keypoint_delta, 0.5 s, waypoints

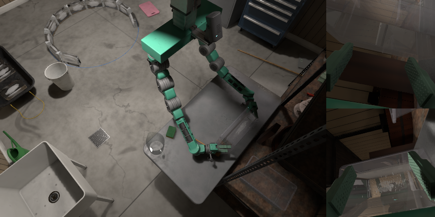R 450 1387 384, 100 -1 -1, 1 100 -2, 87. L 694 1384 617, -3 -3 -100, 2 100 -3, 88. Base. Camera 2233, -2 88 47, 100 2 0

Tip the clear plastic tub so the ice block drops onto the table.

R517489503497492512502501508 L494490483492503500488494503 B500500500
